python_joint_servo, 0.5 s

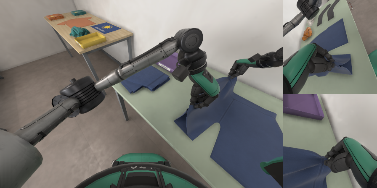R joints 40 64 -17 71 70 -63 -12, 563 -543 917, 0 0 -100, 100 2 0, 0, tips 17 34 124, 21 50 126, 3 47 125, -13 47 121, -28 49 110. L joints 71 -3 -63 91 84 -86 -32, 317 -197 999, -1 1 -100, 48 88 0, 0, tips 16 -46 125, 21 -58 125, 5 -38 120, -12 -46 122, -28 -49 109. Torso joints 254. Base. Head 0 46. Camera 129 -1 1299, 61 0 -79, 0 -100 0
right.servo_j([0.694, 1.110, -0.302, 1.243, 1.218, -1.103, -0.203])
right.gripper.move(0.000)
right.move_thumb(0.017, 0.034, 0.124)
right.move_index(0.021, 0.050, 0.126)
right.move_middle(0.003, 0.047, 0.125)
right.move_ring(-0.013, 0.047, 0.121)
right.move_little(-0.028, 0.049, 0.110)
left.servo_j([1.245, -0.052, -1.096, 1.596, 1.463, -1.500, -0.564])
left.gripper.move(0.000)
left.move_thumb(0.016, -0.046, 0.125)
left.move_index(0.021, -0.058, 0.125)
left.move_middle(0.005, -0.038, 0.120)
left.move_ring(-0.012, -0.046, 0.122)
left.move_little(-0.028, -0.049, 0.109)
torso.move(0.254)
base.move(0.000, 0.000, 0.000)
head.move(-0.001, 0.799)

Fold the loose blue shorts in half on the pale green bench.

right.servo_j([0.683, 1.119, -0.293, 1.246, 1.231, -1.100, -0.213])
right.move_thumb(0.022, 0.078, 0.099)
right.move_index(0.018, 0.024, 0.111)
right.move_middle(0.006, 0.035, 0.118)
right.move_ring(-0.012, 0.048, 0.122)
left.servo_j([1.270, -0.062, -1.112, 1.590, 1.484, -1.486, -0.555])
left.move_thumb(0.021, -0.089, 0.098)
left.move_index(0.020, -0.034, 0.114)
left.move_middle(0.006, -0.035, 0.118)
head.move(0.000, 0.799)
